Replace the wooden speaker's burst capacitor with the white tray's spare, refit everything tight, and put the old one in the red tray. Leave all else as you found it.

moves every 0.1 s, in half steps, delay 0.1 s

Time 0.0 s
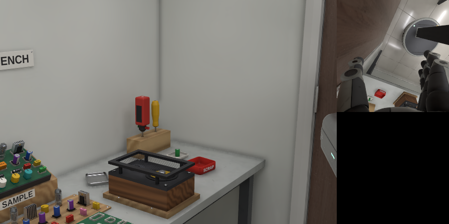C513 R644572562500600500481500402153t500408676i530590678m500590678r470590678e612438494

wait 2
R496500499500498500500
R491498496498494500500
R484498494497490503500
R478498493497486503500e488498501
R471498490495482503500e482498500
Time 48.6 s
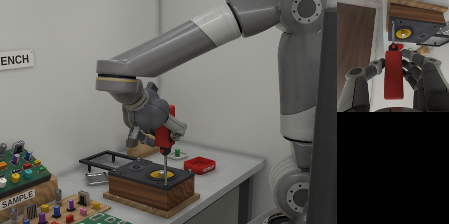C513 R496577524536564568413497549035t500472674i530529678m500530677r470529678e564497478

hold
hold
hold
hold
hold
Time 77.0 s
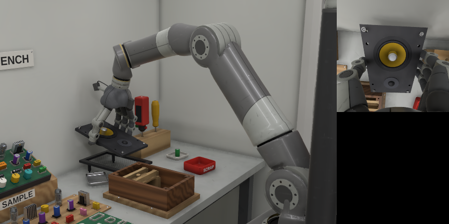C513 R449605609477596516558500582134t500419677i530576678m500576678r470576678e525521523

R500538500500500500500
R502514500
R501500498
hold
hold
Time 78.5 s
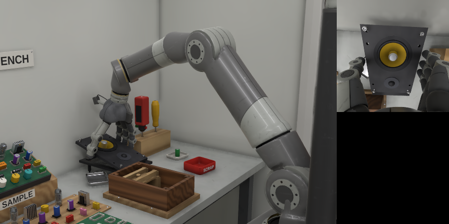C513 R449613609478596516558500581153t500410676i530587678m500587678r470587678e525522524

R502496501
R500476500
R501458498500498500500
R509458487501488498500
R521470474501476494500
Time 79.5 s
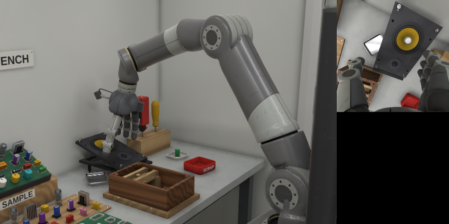C513 R460604594481598510514492599153t500410676i530588678m500588678r470587678e537511514

R551498428507436488500
R552498426509436487500
R551498428510436489500
R551498430510436491500
R551498430511436493500
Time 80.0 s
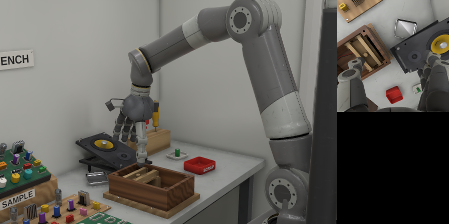C513 R474603574485598510453484587153t500410676i530588678m500588678r470587678e551502500

R548500435511442495500
R540504443509450496500
R525508467505470497500
R509512487502488500500
R501510498
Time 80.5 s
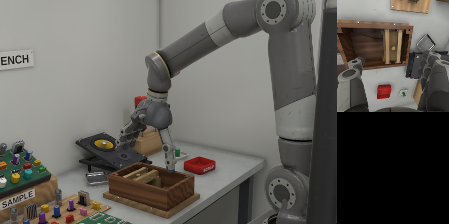C513 R484604561484598512421479557153t500410676i530588678m500588678r470587678e561498489

R500506500
R500502500
hold
hold
hold
hold
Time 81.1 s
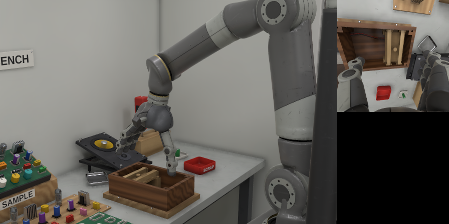C513 R484605560483598512420480557153t500410676i530588678m500588678r470587678e561498489

Ri500502499r500502499
Rt500499500i500511496m500501500r500511496
Rt500498500i500520491m500502500r500525488
Rt500497500i500525487m500502500r500528485
Ri500524485r500521487
Ri500519487r500513491
Ri500512491r500508494
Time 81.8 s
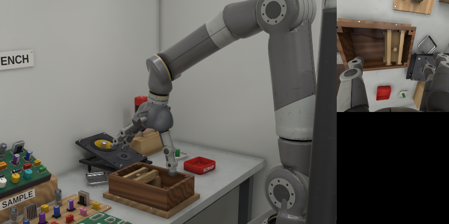C513 R484605560483598512420480557153t500407676i530616663m500590678r470616663e561498489

Rr500506496
Rr500504497
Rt500499497m500495500r500502498
Rt500499499m500479506
Rt500523508m500475507
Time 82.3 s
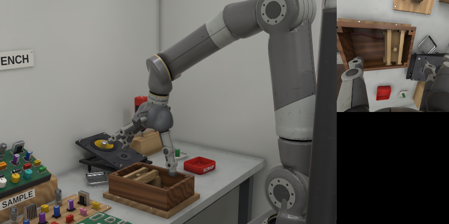C513 R484605560483598512420480557153t500408676i530625657m500587678r470622659e561498489

Rt500531509m500475505
Rm500475503
Rt500519504m500475502
Rt500514501m500475500
Rt500513500m500475498
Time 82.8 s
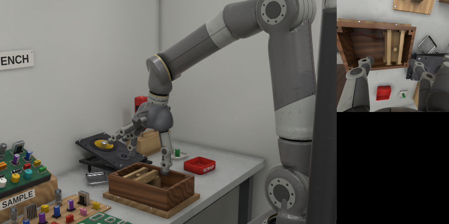C513 R484605560483598512420480557090t500436684i530625657m500549686r470619662e561498489

Rt500512499m500481497
Rt500514498m500486497
Rt500516497m500490496
Rt500516496m500492496
Rt500515494m500494496
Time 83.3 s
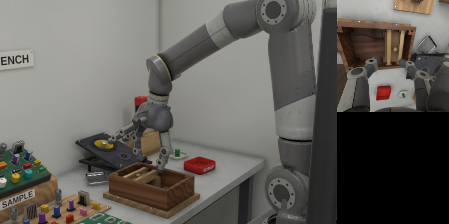C513 R484605560483598512420480557044t500456682i530625657m500523681r470619662e561498489

R500502500t500486494m500516485
R500508500t500490494m500515481
R500510500t500495488
R500510500t500508483m500500492
R500510500t500510483m500492498
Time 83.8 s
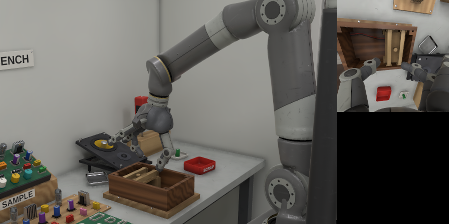C513 R484607560484598512420480557054t500456672i530625657m500533661r470619662e560499490

R500510500t500509489m500487500
R500510500t500506495m500488500
R500510500t500504499m500495500
R500510500t500504500m500495499
R500508500t500505501m500497500
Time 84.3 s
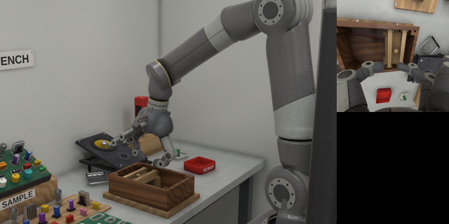C513 R484610560484598512420480557029t500468657i530625657m500520660r470619662e559499491

R500508500t500510501
R500510500t500504499i500499501m500496498
R500510500500500498500t500510495i500495504m500484491r500502498
R500510500t500504500i500500499m500501500r500505495
R500508500i500501499m500504502
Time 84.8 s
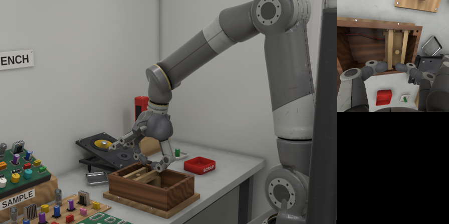C513 R484613560484598512420480557009t500477656i530622659m500510656r470618662e558499492

R500508500t500502502
R500510500r500505496
R500510500
R500506500r500505496
Rr500504496
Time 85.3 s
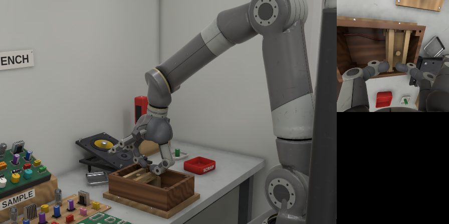C513 R484615560484598512420480557014t500480658i530625657m500517660r470622660e558499493

R500502500
hold
Rr500501499
Rt500498500m500502500
hold
R500504500
R500510500
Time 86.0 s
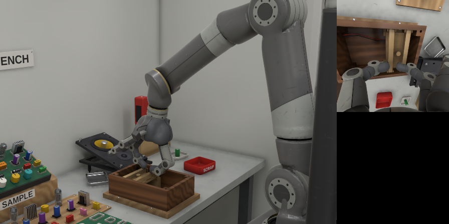C513 R484615560484598512420480557016t500479658i530625657m500518660r470625657e557499493

R500516500
R500516500
R500514500
R500512500
R500510500
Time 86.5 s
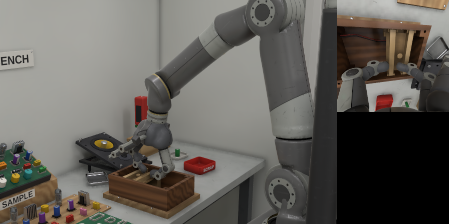C513 R484619560484598512420481557017t500479658i530625657m500519660r470625657e556500495

hold
Rm500501501
hold
Rm500501502
Rt500505500m500497501
Rm500496501
hold
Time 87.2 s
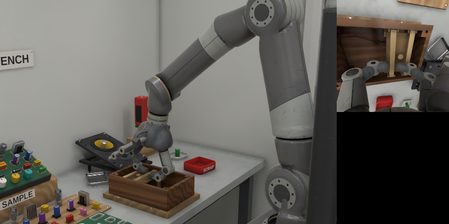C513 R484620560484598512420480557014t500480658i530625657m500517660r470625657e556500495

Rt500499500m500496500
Rm500496500
Rt500500499i500499501m500498499r500499501
Rt500503498i500493506m500497498r500494505
Rt500505498m500496497r500493506
Ri500492506m500496498r500493506
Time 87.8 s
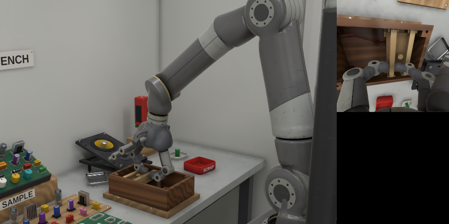C513 R484620560484598512420480557009t500481657i530622660m500513659r470622659e556500495

Ri500492506r500492506
Ri500492506r500492506
Ri500492505r500492506
R500498502i500492505r500492505
R500496502i500492505r500492505
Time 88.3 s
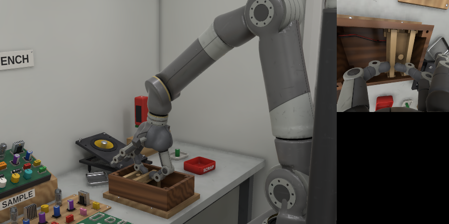C513 R484620560484598512420480557008t500482657i530609668m500513659r470611668e556500495

R500492500i500492505r500492505
R500488500i500492505r500492505
R500478500
R500466500
R507462513500508500500
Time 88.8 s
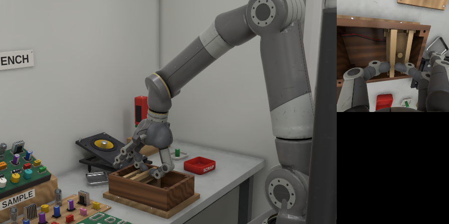C513 R484616560484598512420480557008t500482657i530599675m500513659r470600675e558499493

R518472533498524499500
R532482556498540499500
R543490576497554497500
R550498587495560497500
R550508589495562497500
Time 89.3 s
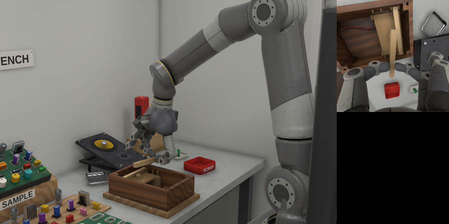C513 R492610574490599514444483581008t500482657i530598675m500513659r470599675e556500498

R546528581497558497500
R538554565498548499500
R525576545500532500500
R513582521500514500500
R504572507502504500500
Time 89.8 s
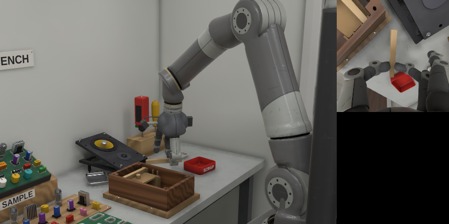C513 R502623592498599513483487598008t500482657i530598675m500513659r470599675e548506511

R500550500
R500526498
R500510498
hold
hold
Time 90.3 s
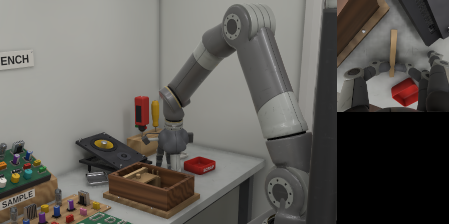C513 R502633592498599514484486598008t500482657i530598675m500513659r470599675e546507514

Rt500503499m500496499
Rt500501500m500499500
Rt500499500m500501500
Rt500498500m500502500
Rt500497500m500503500
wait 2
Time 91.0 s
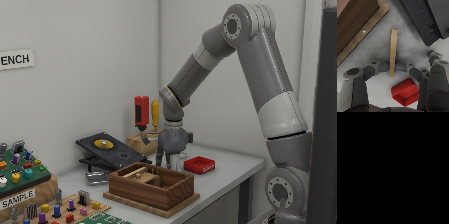C513 R502633592498599514484486598014t500480657i530598675m500517660r470599675e546507514

Rt500498500
R500498500t500498500
R500482500
R500462498500502500500t500500501i500506497r500506497
R494438491498506500500i500515491m500501500r500514491
R486424483498512500500i500515490r500518488
R473430463496524499500i500513491r500516488
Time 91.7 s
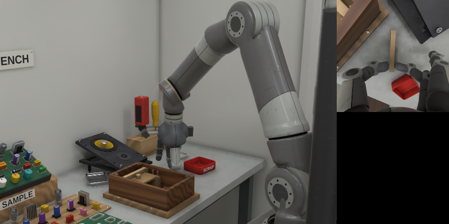C513 R501623591498599513487487598015t500479658i530607671m500517660r470607670e549505508

R460446446493534498500i500512491m500501500r500513490
R450466436492542500500i500511491r500508493
R446482429490548500500r500505496
R443490425490550500500i500504496r500503498
R443492427490548502500
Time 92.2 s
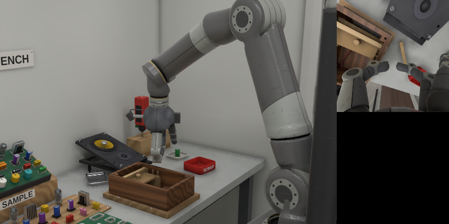C513 R489612575502600507524493597016t500479658i530623658m500518660r470624658e547503501

R448494430493546504500
R456494438493540504500r500501499
R469496458495526503500i500501500
R485498479496514501500
R494498491498506500500
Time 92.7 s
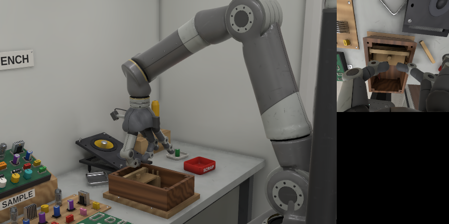C513 R478610559501600501556499583016t500479658i530625657m500518660r470623658e546503498

R497500497
hold
R500500500
R500500500500502500500
R500500500
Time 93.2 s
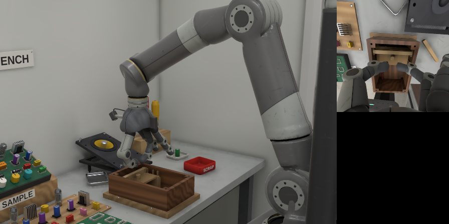C513 R477610558500600500558500582016t500479658i530625657m500518660r470623658e545503498

hold
hold
R500518500
R500538500
R500544500
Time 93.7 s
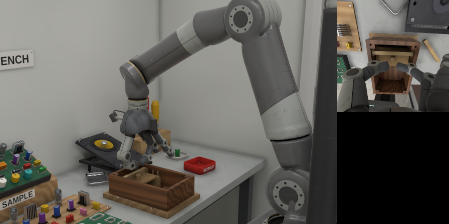C513 R477614558501600500558499581016t500479658i530625657m500518660r470623658e544503499

R502538500499500502500
R501530498
R500520500
R500510498
hold
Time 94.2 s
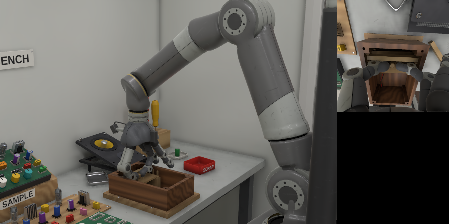C513 R477621558500600499558501581015t500480658i530625657m500518659r470623658e542504501

Rm500501501
hold
Rt500503500m500497501r500501499
Rt500504501m500496501
R500504500t500504500m500495500
Rt500499500m500499500
Rt500501499i500498502m500496498r500501499
Rt500504497i500494505m500493496r500497503
Rt500505497i500493506m500492496r500493506
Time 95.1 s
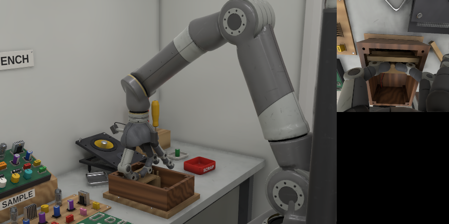C513 R477621558500600499558501581010t500482657i530624658m500515659r470622659e542504501

Ri500492506r500491507
Rt500505498i500492506m500492497r500491507
Ri500492506r500493505
Ri500492505r500494504
R500500500i500492505
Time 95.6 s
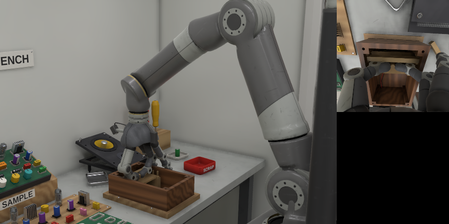C513 R477621558500600499558501581009t500483657i530612667m500514659r470611668e542504501

R500498500t500505498i500492505r500496502
R500494500i500492505r500496502
R500490500t500506498i500492505m500491496r500495503
R500486500i500494503r500494503
R500484500
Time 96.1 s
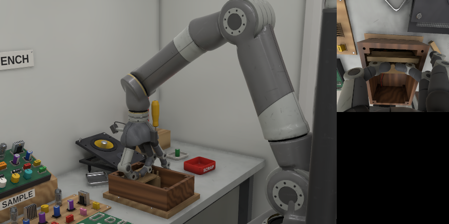C513 R477620558500600499558501581009t500483657i530600674m500515660r470604672e543504500

R500480500
R500478500i500498501r500496502
R500478500
R500478500
R500486500
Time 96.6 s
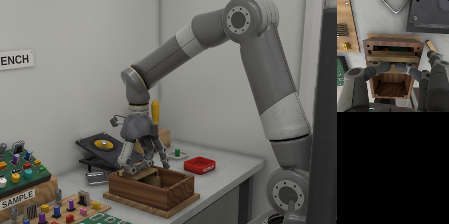C513 R477614558500600499558501581009t500483657i530597676m500515660r470598675e545503499

hold
hold
Ri500505497r500506497
Ri500507497
Ri500507497r500507496
Ri500507496r500507496
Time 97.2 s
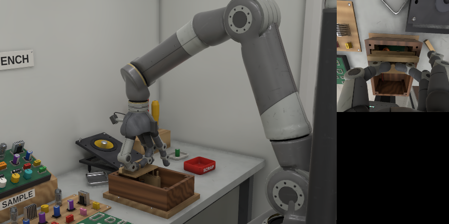C513 R477613558500600499558501581009t500483657i530602674m500515660r470602673e545503499

Ri500506496r500506496
Ri500506496r500506496
Ri500506496r500506496
Ri500506496r500506496
hold
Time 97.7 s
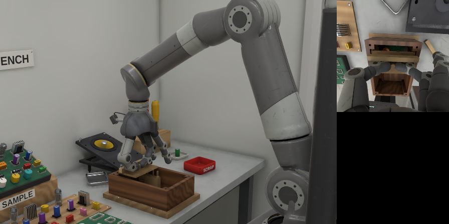C513 R477613558500600499558501581009t500483657i530610668m500515660r470610668e545503499

hold
R514490505500506500500
R528480514500514500500
R554482526500526500500
R574490536500536500500
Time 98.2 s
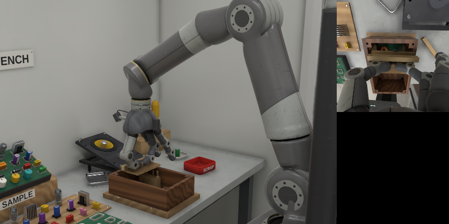C513 R481610560500600500564501577009t500483657i530613666m500515660r470613666e548502497

R584492540500542500500
R586494541500542498500
R586496541500542498500
R586498541500542498500
R584506542500542500500
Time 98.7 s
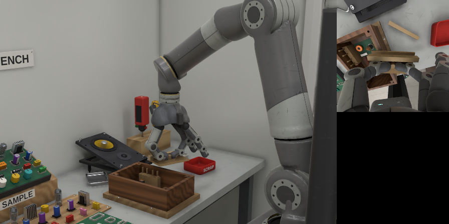C513 R505609571500600499589501546009t500483657i530613666m500515660r470613666e556500496

R577524537500540500500
R563550530501532498500
R544570522501522498500
R523580511500512498500
R511576504
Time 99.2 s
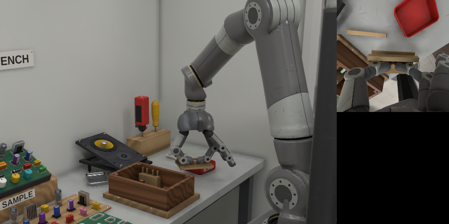C513 R522621579500600499598500517009t500483657i530613666m500515660r470613666e553502502

R502556500502500500500
R500534500
R500514500
R500504500
hold
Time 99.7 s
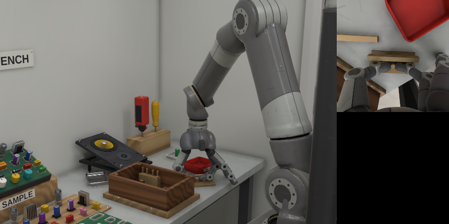C513 R522632579500600500599500517008t500483657i530614666m500515660r470613666e550503506

hold
Rt500503499i500503498m500495498r500503498
Rt500501500i500501500m500499500r500499500
Rt500498500i500499500m500501500r500499500
Rt500497500m500502500r500499501
Ri500502499
Ri500502499
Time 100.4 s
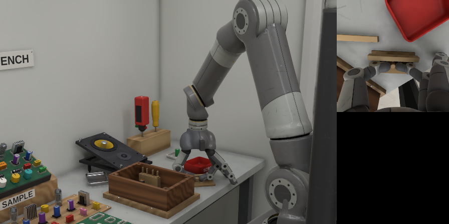C513 R522632579500600500599500517012t500481657i530612667m500516660r470614665e550503506

R498490499m500501500
R500466500i500502498
R496442499498490500500
R486426495496476499500i500505495r500505496
R477438491493458498500i500508494r500508494
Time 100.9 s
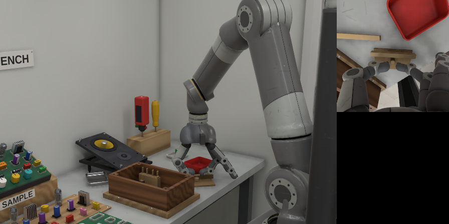C513 R522623579500600499598500522014t500480657i530615665m500517660r470614666e554502501

R471464489490444494500i500508494r500509493
R464482488488436493500i500506495r500506495
R462490488488434493500r500503497
R466490486489434490500
R466490486493434489500r500503497
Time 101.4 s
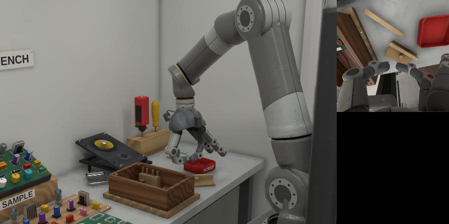C513 R514615576507599493575499566014t500480657i530623658m500517660r470622659e551503503

R466490486493436489500i500501499r500505496
R466488486495436489500
R466490486497434488500r500503497
R465490484499434488500
R465490484499436488500
